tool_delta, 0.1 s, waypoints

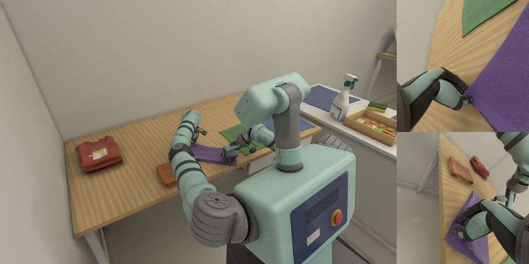R 120 722 845, -2 100 0, -97 -2 22, 12, tips 13 28 104, 18 51 106, 4 53 105. L -57 716 990, -25 96 -11, -27 -18 -95, 14, tips 13 -26 104, 17 -53 105, 3 -54 106. Base. Camera 1523, -2 55 84, 100 4 0

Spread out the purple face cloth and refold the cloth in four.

R501500501501498500528t500485500i499515499m500511500 L501498497500500500530t499517500i500485499m500486498 B500500500
